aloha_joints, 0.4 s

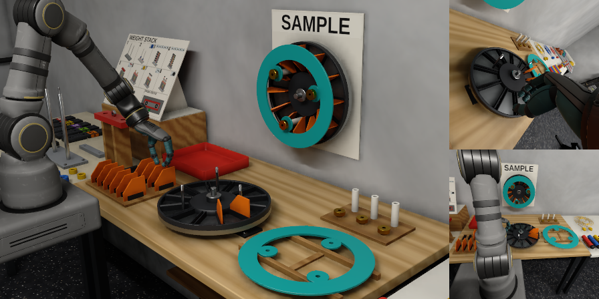R joints -4 11 13 129 -55 52 126, 408 -9 944, 2 -1 -100, 35 -94 1, 16, tips 13 25 105, 18 54 106, 3 54 105. Torso joints 576. Base. Camera -351 -1185 1430, 61 73 -31, 76 -65 -4
[-0.066, 0.198, 0.226, 2.254, -0.965, 0.902, 2.207, 0.20, 0.013, 0.025, 0.105, 0.018, 0.054, 0.106, 0.003, 0.054, 0.105, 0.576, 0.000, 0.000, 0.000]

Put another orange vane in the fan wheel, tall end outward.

[-0.299, 0.430, 0.316, 2.028, -0.808, 1.163, 2.662, 0.21, 0.013, 0.025, 0.105, 0.018, 0.054, 0.106, 0.003, 0.053, 0.105, 0.576, 0.000, 0.000, 0.000]
